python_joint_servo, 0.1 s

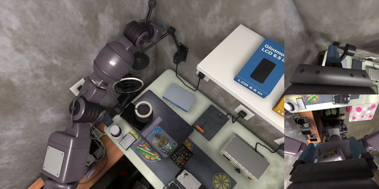R joints 156 48 -49 107 -46 115 -68, 460 -13 521, 0 0 -100, 0 -100 0, 94. L joints 141 59 -63 35 71 -62 10, 1023 376 501, 83 3 -55, 4 -100 -1, 0. Torso joints 69. Camera 556 10 1125, 27 32 -91, 66 -75 -7
right.servo_j([2.727, 0.835, -0.850, 1.866, -0.797, 2.010, -1.189])
right.gripper.move(0.094)
left.servo_j([2.461, 1.026, -1.098, 0.614, 1.235, -1.076, 0.166])
left.gripper.move(0.000)
torso.move(0.069)

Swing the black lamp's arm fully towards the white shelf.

right.servo_j([2.725, 0.835, -0.850, 1.867, -0.798, 2.010, -1.190])
left.servo_j([2.455, 1.012, -1.102, 0.643, 1.212, -1.076, 0.214])
